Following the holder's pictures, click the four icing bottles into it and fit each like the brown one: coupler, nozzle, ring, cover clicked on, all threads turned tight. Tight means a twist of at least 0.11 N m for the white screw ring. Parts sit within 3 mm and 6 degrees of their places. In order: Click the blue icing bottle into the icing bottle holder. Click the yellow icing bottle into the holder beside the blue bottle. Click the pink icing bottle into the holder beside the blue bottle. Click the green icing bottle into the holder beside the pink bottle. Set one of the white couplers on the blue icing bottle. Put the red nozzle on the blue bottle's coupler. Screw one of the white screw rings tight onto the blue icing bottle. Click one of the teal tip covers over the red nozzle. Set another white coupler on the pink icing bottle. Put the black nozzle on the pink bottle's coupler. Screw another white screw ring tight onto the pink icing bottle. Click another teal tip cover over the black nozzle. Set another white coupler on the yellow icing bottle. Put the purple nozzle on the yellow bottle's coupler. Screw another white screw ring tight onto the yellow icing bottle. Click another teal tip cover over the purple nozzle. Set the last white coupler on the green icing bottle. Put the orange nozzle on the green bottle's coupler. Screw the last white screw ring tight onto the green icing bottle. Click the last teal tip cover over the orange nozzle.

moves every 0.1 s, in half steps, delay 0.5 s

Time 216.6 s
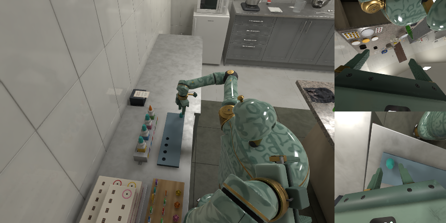C545 R527744496499600500537500407045e598674497 L574609293580548535496446584110e523653286

R501526499
R501514499
hold
hold
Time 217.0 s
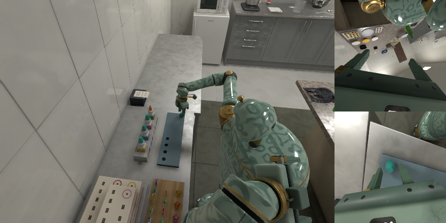C545 R527750496499600500537500407045e597675498 L574609293580548535496446584110e523653286

R501498501500500500473
hold
hold
hold
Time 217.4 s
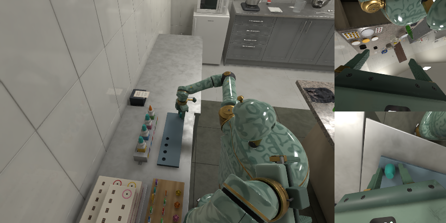C545 R527756496499600500537500407045e595677498 L574609293580548535496446584110e523653286

R501496499
R499480499500500500492
R496460499
R482434496
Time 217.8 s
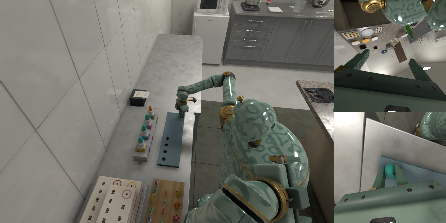C545 R527756496499600500537500407026e595677498 L574609293580548535496446584110e523653286

R466418494
R451416490
R436422487
R427430485
R422436484
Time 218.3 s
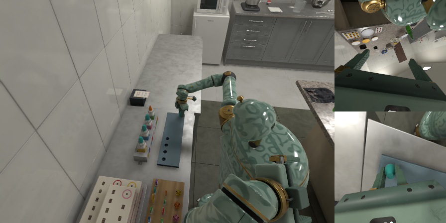C545 R526750496499600500537500407026e596675498 L574609293580548535496446584110e523653286

R418442482
R412448482
R408456481
R407462479e396524477
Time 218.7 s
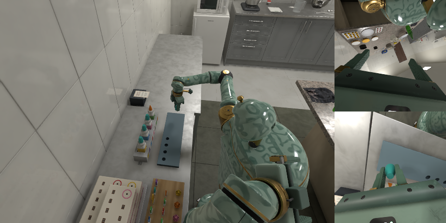C545 R515732494499600500537500407026e585676499 L574609293580548535496446584110e523653286

R407472479
R410480482
R432500485e434496470
R458508491e466488483
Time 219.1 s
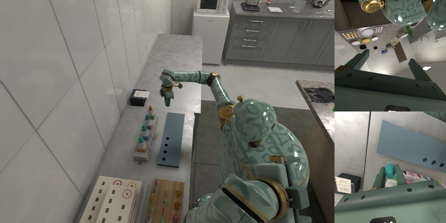C545 R497720490500600499537500407026e564682498 L574609293580548535496446584110e523653286

R480506497
R494502500
hold
hold
